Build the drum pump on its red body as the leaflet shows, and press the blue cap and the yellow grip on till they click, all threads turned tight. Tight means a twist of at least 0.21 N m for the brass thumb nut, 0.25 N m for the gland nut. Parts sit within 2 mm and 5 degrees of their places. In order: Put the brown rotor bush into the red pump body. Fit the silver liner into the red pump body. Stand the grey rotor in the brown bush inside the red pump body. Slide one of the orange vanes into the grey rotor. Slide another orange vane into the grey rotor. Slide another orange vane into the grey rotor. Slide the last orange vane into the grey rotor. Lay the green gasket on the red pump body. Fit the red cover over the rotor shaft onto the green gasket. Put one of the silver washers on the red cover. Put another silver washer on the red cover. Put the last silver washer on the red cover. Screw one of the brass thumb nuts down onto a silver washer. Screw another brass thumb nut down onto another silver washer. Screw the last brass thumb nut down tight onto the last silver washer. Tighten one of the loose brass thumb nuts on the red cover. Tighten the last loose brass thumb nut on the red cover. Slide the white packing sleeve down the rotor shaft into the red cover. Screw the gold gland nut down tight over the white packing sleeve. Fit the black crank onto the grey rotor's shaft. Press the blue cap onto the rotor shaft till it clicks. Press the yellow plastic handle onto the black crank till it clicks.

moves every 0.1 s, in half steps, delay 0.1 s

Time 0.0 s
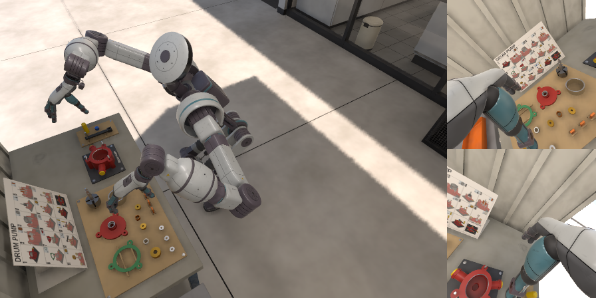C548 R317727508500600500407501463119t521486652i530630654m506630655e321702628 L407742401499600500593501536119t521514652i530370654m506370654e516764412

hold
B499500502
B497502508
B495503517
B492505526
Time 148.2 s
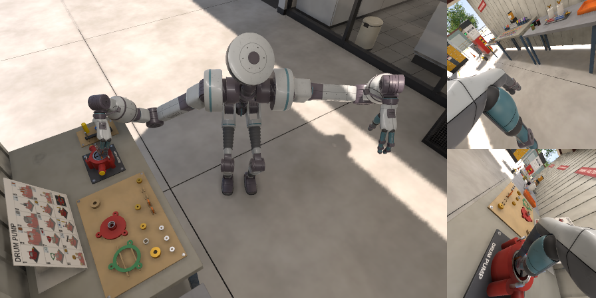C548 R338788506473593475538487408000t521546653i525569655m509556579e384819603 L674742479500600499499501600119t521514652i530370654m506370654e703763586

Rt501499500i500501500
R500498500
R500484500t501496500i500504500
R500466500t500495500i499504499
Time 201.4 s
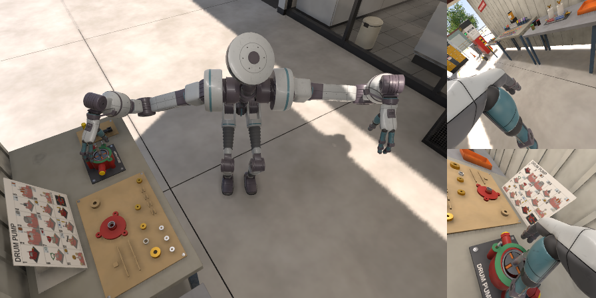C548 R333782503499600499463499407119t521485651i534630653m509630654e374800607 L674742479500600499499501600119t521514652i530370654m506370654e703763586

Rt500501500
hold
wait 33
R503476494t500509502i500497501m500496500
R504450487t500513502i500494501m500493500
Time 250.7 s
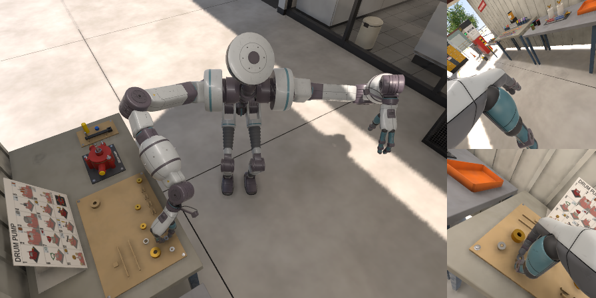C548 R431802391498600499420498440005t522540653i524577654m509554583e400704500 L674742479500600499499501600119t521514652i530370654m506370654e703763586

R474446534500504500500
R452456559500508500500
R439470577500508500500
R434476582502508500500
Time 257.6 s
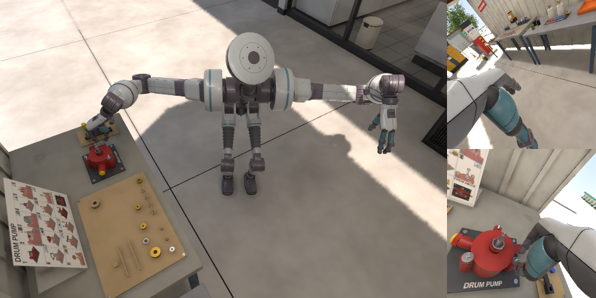C548 R332780520498600500401498489013t521535653i523582655m509555585e371771629 L674742479500600499499501600119t521514652i530370654m506370654e703763586

Ri500501500
Rm500500503
R502496498t500497500i500502500
R508478491500494500500m500500502
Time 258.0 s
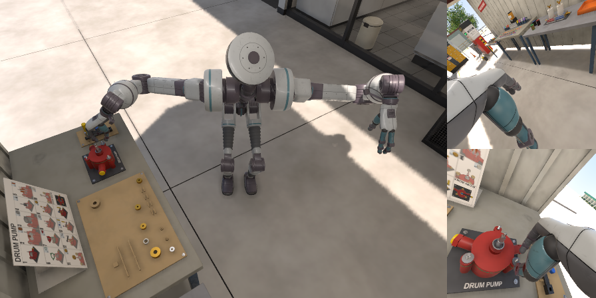C548 R332780520498600500401498489014t521535653i523583655m509556589e371770628 L674742479500600499499501600119t521514652i530370654m506370654e703763586

R515458480500486500500i499501500m500500502
R526438464500476500500m500499502
R537426449500468500500
R547434435500464500500m500499501e476474449
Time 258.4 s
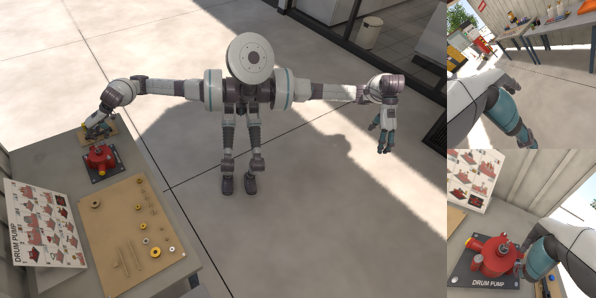C548 R337769514498600499403498475018t521532653i523584655m509555592e369769624 L674742479500600499499501600119t521514652i530370654m506370654e703763586

R555454426500464500500m500499501e478470450
R560480419500466500500
R561502415500466500500
R563516413498466500500
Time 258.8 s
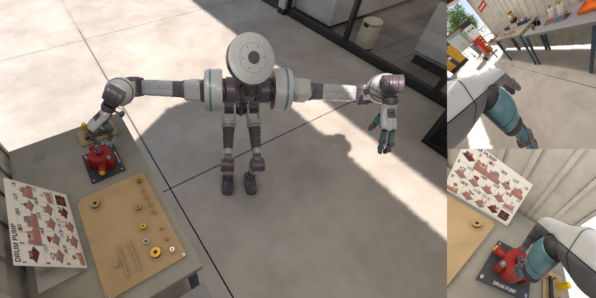C548 R349761497498600499413498450017t521532653i523584655m509554593e364763612 L674742479500600499499501600119t521514652i530370654m506370654e703763586

R563522413498468500500
R563524415498470500500
R563526415498470500500
R563526415498468498500
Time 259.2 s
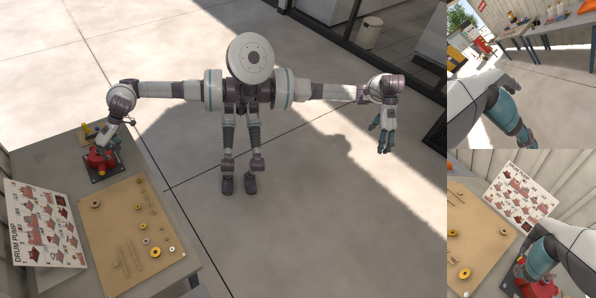C548 R363765478497600499428497431017t521532653i523584655m509554593e361759601 L674742479500600499499501600119t521514652i530370654m506370654e703763586

R563524413498468498500e490468450
R561524413498468500500
R563526415498468500500
R563524413498470500500
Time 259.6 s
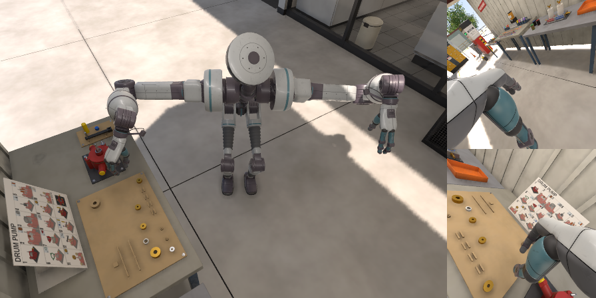C548 R376771459498600499446498416017t521532653i523584655m509554593e358753588 L674742479500600499499501600119t521514652i530370654m506370654e703763586

R563524413498470498500
R561524413498468498500
R561526415498468500500
R563526415498470500500
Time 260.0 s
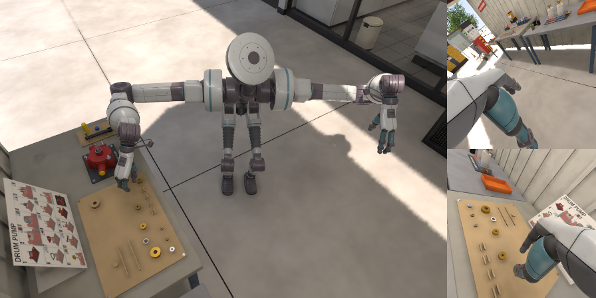C548 R390776440499600499468498405017t521532653i523584655m509554593e358747573 L674742479500600499499501600119t521514652i530370654m506370654e703763586

R561526415498470500500
R561524413498468500500
R561524413498468498500
R561524413496470497500e522484416
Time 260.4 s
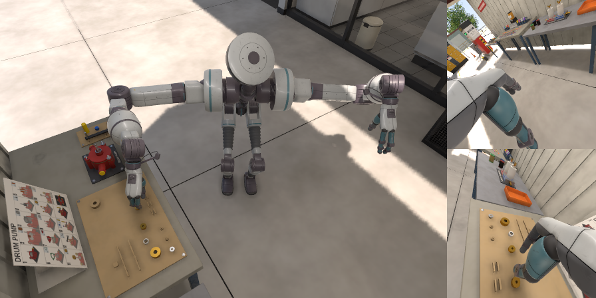C548 R404781421499600499491498400017t521532653i523584655m509554593e361741555 L674742479500600499499501600119t521514652i530370654m506370654e703763586

R561526415498470500500e524492419
R563526415498468500500
R563526413498468500500
R561526413498470500500
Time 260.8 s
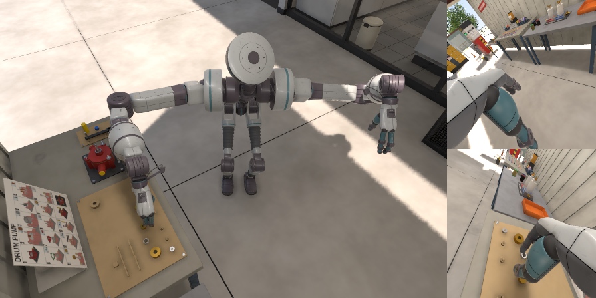C548 R418786402500600498515498401017t521532653i523584655m509554593e367737536 L674742479500600499499501600119t521514652i530370654m506370654e703763586

R561526413498470500500
R556524416498470500500e549510415
R551522423498474498500
R540518442498480498500
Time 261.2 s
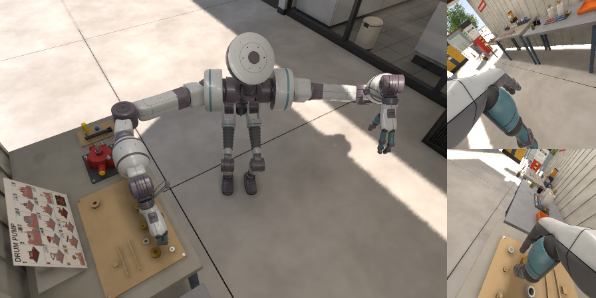C548 R431791384501600498537498407017t521532653i523584655m509554593e377737516 L674742479500600499499501600119t521514652i530370654m506370654e703763586

R527510462498486500500
R511504484
hold
hold
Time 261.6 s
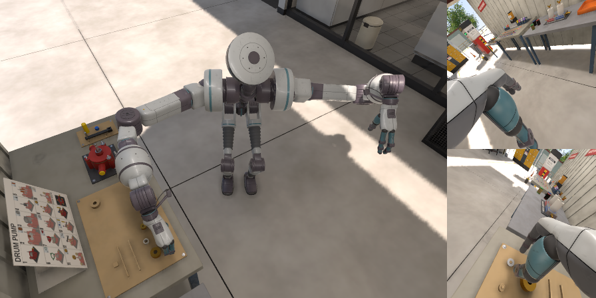C548 R436793377501600498545498411017t521532653i523584655m509554593e383738506 L674742479500600499499501600119t521514652i530370654m506370654e703763586

R500500500
hold
R502500498
hold
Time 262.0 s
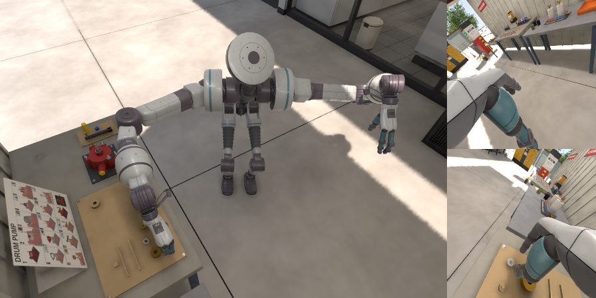C548 R436793377501600498545497411017t521532653i523584655m509554593e383738506 L674742479500600499499501600119t521514652i530370654m506370654e703763586

hold
hold
R506512503
R509526506
R509534506
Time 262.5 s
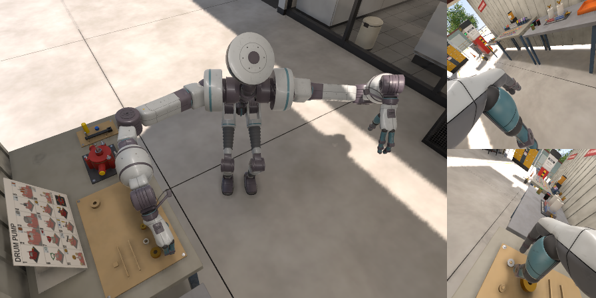C548 R436794377501600497545497411017t521532653i523584655m509554593e383738506 L674742479500600499499501600119t521514652i530370654m506370654e703763586

R506534503
R502530502
R500522500
R500512500
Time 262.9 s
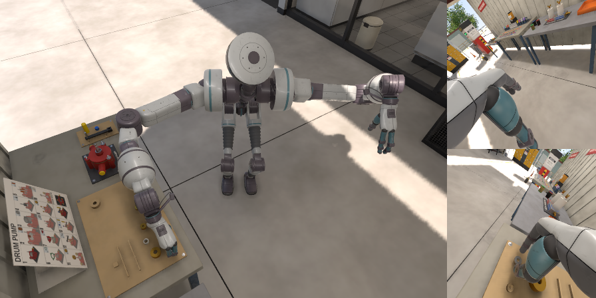C548 R438801378501600498545497411017t521532653i523584655m509554593e383740506 L674742479500600499499501600119t521514652i530370654m506370654e703763586

hold
hold
hold
R500502502
R500506502
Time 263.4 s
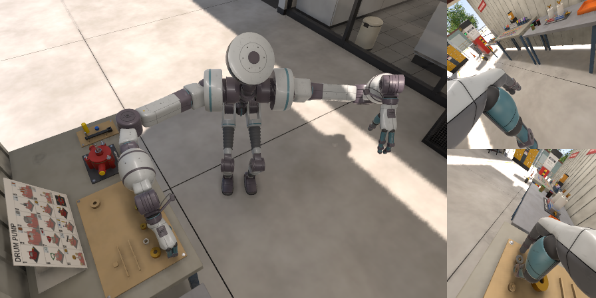C548 R438803378501600497545497411017t521532653i523584655m509554593e383741506 L674742479500600499499501600119t521514652i530370654m506370654e703763586

R500508500
R500506500
R500500500
Rt500500501
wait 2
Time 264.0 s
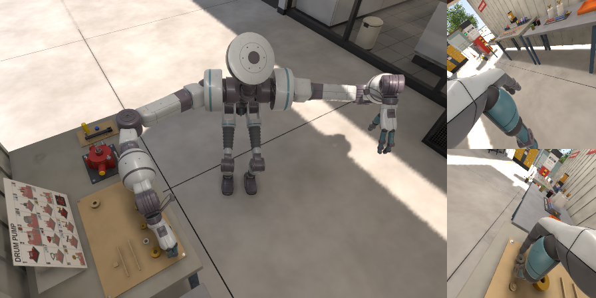C548 R438803378501600498545497411017t521532653i523584655m509554593e383741506 L674742479500600499499501600119t521514652i530370654m506370654e703763586

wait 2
Rt500502500i500499500
Rt500505500i501495500
Rt500506500
Rt500506500i501495500
Rt500506499i500495500
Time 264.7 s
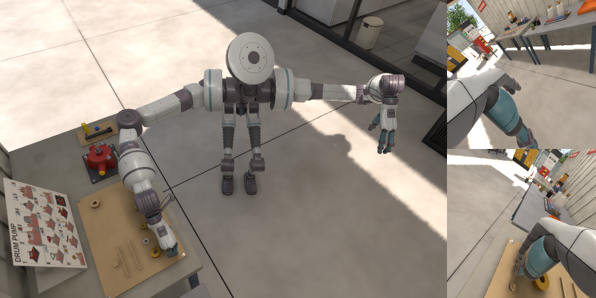C548 R438803378501600498545497411011t521536654i523580655m509554593e383741506 L674742479500600499499501600119t521514652i530370654m506370654e703763586

Rt500506499i500495500
Rt500502500i500499500
Rt501504499i501496499m500500499
Rt501506498i501494498m500499496
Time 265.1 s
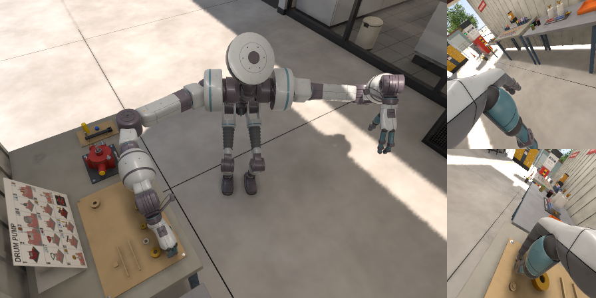C548 R438803378501600498545497411007t521539654i523578655m509554593e383741506 L674742479500600499499501600119t521514652i530370654m506370654e703763586

hold
Rt500507498i501493498m500500496
Rm500500496
Rm500500496
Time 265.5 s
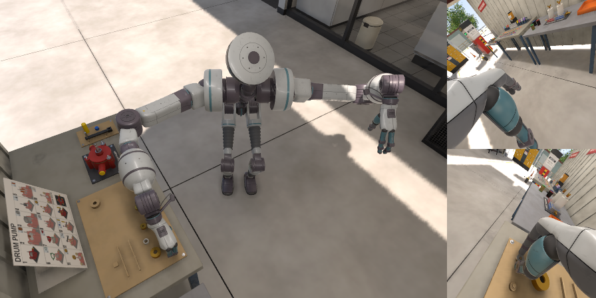C548 R438803378501600498545497411006t521539653i524577655m509554588e383741506 L674742479500600499499501600119t521514652i530370654m506370654e703763586

hold
R500490500t501507499m500500496
R500474502
R490456513
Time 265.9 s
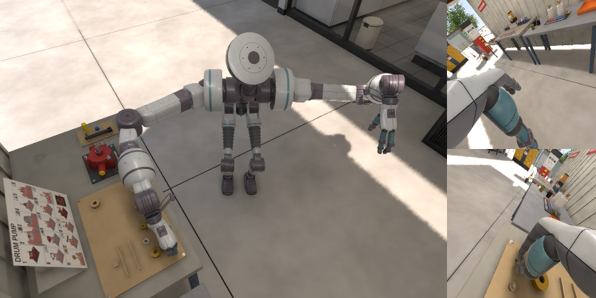C548 R438802378501600498545497411006t520539653i524577655m509554584e383740506 L674742479500600499499501600119t521514652i530370654m506370654e703763586

R473446526m500501498
R450456546
R430476566
R419488576
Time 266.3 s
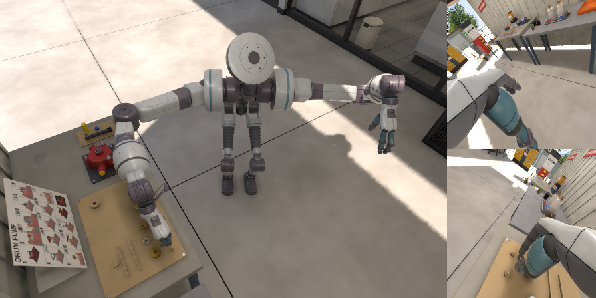C548 R430792385501600497545497411005t520540653i524577655m509555581e379737513 L674742479500600499499501600119t521514652i530370654m506370654e703763586

R416488577e454516584
R419490576
R419490576
R419488576
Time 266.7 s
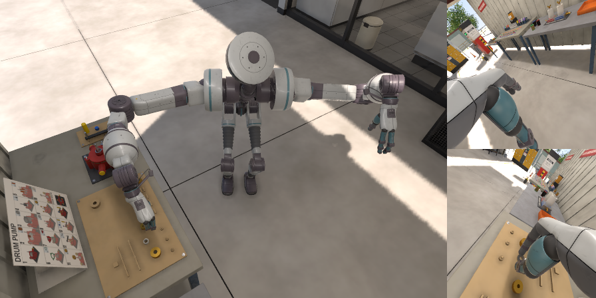C548 R412790402501600497545497411005t520540653i524577655m509555581e368740532 L674742479500600499499501600119t521514652i530370654m506370654e703763586

R419488576t503507499
R420490578
R418490578
R419490576
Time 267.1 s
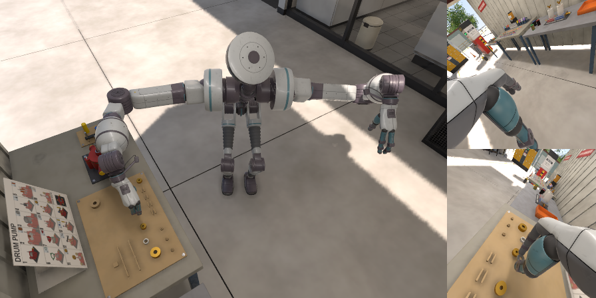C548 R395787419501600497545496411006t522540654i524577655m509555581e362742551 L674742479500600499499501600119t521514652i530370654m506370654e703763586

R419490576
R419488576
R419488576
R419488576
